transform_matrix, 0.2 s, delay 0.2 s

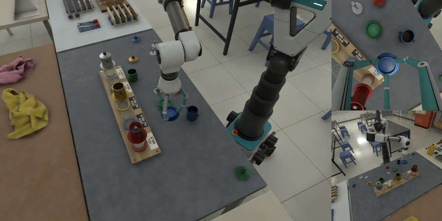R 577 -208 129, 0 1 -100, 6 100 1, 54, tips 0 -33 199, 29 17 199, -29 16 199. Base. Camera 998 184 860, -44 -44 -78, -69 73 -2
matrix: -0.998 0.055 0.001 0.577 0.055 0.998 0.005 -0.208 -0.001 0.006 -1.000 0.129; gripper: 0.054; thumb: 0.000 -0.033 0.199; index: 0.029 0.017 0.199; middle: -0.029 0.016 0.199
base: 0.000 0.000 0.000

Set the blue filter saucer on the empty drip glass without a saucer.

matrix: -0.998 0.055 0.002 0.648 0.055 0.998 0.000 -0.302 -0.002 0.001 -1.000 0.150; gripper: 0.039; thumb: 0.000 -0.026 0.198; index: 0.018 0.011 0.197; middle: -0.019 0.011 0.197
